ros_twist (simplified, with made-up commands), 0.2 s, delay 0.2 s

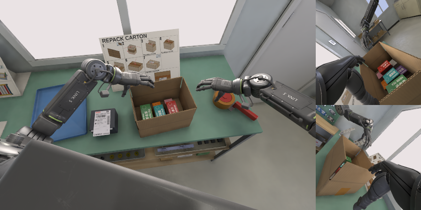R 555 -82 1015, 5 38 -92, 11 92 39, 81, tips 13 -11 103, 18 89 104, 4 90 105, -11 90 102, -24 88 86. L 464 206 1048, 10 -17 -98, -49 85 -20, 81, tips 13 27 93, 17 -105 94, 3 -106 95, -11 -106 92, -25 -102 74. Base. Head 16 59. Camera 120 20 1572, 49 14 -86, 28 -96 0

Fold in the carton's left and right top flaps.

right_twist: {linear: {x: -0.013, y: 0.020, z: -0.069}, angular: {x: 0.00, y: 0.00, z: 0.00}}
right_gripper: {position: 0.081}
right_thumb: {thumb_x: 0.000, thumb_y: 0.000, thumb_z: 0.000}
right_index: {index_x: 0.000, index_y: 0.000, index_z: 0.000}
right_middle: {middle_x: 0.000, middle_y: 0.000, middle_z: 0.000}
right_ring: {ring_x: 0.000, ring_y: 0.000, ring_z: 0.000}
right_little: {little_x: 0.000, little_y: 0.000, little_z: 0.000}
left_twist: {linear: {x: 0.003, y: -0.012, z: -0.086}, angular: {x: 0.00, y: 0.00, z: 0.00}}
left_gripper: {position: 0.081}
left_thumb: {thumb_x: 0.000, thumb_y: 0.000, thumb_z: 0.000}
left_index: {index_x: 0.000, index_y: 0.000, index_z: 0.000}
left_middle: {middle_x: 0.000, middle_y: 0.000, middle_z: 0.000}
left_ring: {ring_x: 0.000, ring_y: 0.000, ring_z: 0.000}
left_little: {little_x: 0.000, little_y: 0.000, little_z: 0.000}
cmd_vel: {linear: {x: 0.000, y: 0.000}, angular: {z: 0.00}}
head: {pan: 0.00, tilt: 0.00}
